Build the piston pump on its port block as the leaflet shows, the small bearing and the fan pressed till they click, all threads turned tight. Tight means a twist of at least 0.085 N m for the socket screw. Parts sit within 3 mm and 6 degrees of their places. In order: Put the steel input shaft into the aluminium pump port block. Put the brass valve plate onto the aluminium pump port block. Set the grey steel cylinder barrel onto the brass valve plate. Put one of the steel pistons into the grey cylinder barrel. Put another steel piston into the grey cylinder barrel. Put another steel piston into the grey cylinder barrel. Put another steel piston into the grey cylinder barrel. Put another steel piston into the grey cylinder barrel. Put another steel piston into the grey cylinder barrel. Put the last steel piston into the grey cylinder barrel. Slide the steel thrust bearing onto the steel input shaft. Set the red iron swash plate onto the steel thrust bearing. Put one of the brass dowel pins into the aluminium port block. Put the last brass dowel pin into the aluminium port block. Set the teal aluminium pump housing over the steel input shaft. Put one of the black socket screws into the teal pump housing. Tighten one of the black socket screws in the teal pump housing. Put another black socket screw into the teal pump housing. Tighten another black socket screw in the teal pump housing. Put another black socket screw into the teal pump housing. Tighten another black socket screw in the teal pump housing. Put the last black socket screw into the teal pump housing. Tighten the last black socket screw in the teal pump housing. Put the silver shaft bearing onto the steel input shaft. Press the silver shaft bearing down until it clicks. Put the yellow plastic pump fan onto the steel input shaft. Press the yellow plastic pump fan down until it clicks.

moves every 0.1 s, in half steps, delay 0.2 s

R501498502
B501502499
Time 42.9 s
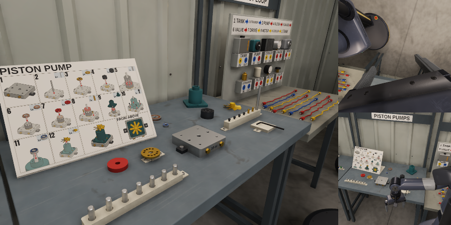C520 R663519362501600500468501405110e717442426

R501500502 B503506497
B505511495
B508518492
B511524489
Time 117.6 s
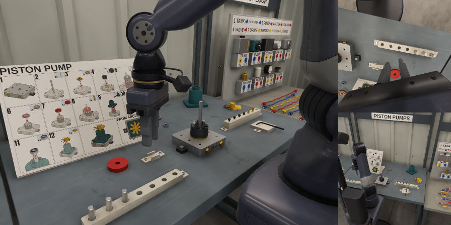C520 R484559358501600500457501410024e551446354

R465526443498542501500
R479548466498526501500
R490560485498512501500
R497562495
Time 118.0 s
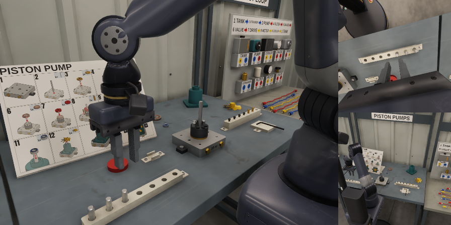C520 R474563343501600500426501432024e541450348

R501552502
R503540501
R503530501
R501526502
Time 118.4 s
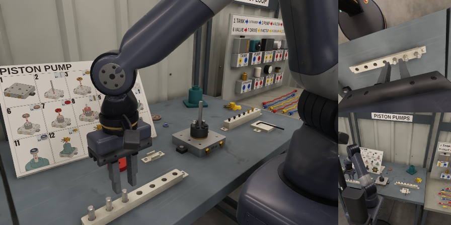C520 R474575342501600500424501435024e532455347

R501516502
R503504501501502502476
hold
R502498499500500500500
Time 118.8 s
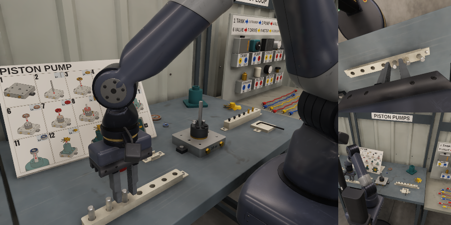C520 R474580342501600500424500435023e529457347

hold
hold
hold
R501474502
R501450502
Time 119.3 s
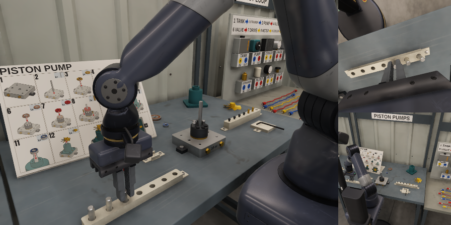C520 R474580342501600500424501435010e529457346

R504436504
R510438511500502500500
R525452532500506500500
R539470557500510500500
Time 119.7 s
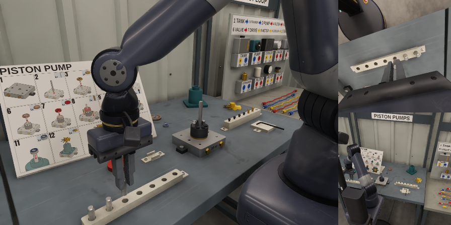C520 R474571342501600500424500435010e535453347

R555486580500514500500
R567494594500518500500
R572496601500520500500
R573496602502520499500
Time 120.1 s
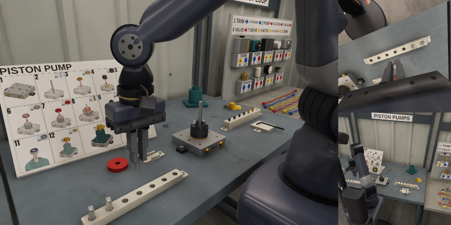C520 R481564353500600499420500441010e545448352

R575496606502518499500
R573496607502518499500
R572496605502520499500
R571496603502520499500
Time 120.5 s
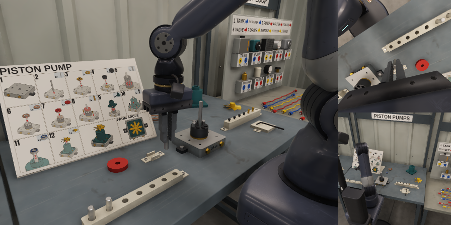C520 R497563375500600499412499453010e555445358

R569496600502518499500
R563498592502516499500
R548498570502512499500
R533498548502508499500
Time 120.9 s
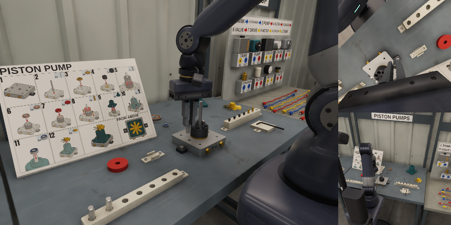C520 R514562400500600499405499468010e563444364

R517498525502504499500
hold
hold
hold
